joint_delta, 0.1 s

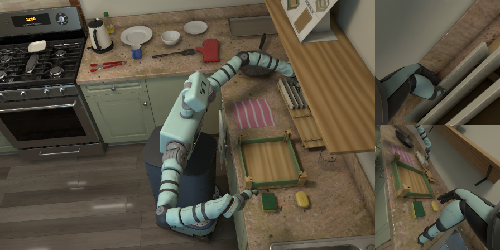R joints 34 91 4 98 153 -91 -8, 450 -352 1142, 11 19 -98, 51 83 22, 81, tips 13 -10 103, 18 89 104, 3 90 105. L joints 106 86 -118 66 114 -46 41, 592 579 993, 0 0 -100, -90 -44 0, 1, tips 13 -34 104, 18 -48 105, 8 -48 105. Torso joints 222. Base. Camera 508 -1023 2421, -27 60 -76, 94 34 -7

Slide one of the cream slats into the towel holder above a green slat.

R500501502500501500500500t500500500i500500500m500500500 L516503495498510487496499t505464476i498525485m496513492 B500500500
